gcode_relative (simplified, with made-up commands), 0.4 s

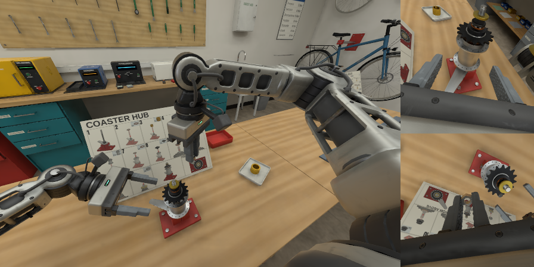R 369 -144 222, 0 1 -100, -56 83 0, 16. L 372 -11 124, -37 -85 -37, -92 40 0, 80. Base. Camera 119 -40 474, 74 -38 -56, -45 -89 0

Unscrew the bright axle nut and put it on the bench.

T1 G91 G1 X20.7 Y-45.3 Z-64.5 A-0.3 B-0.3 C-20.5 S0.4
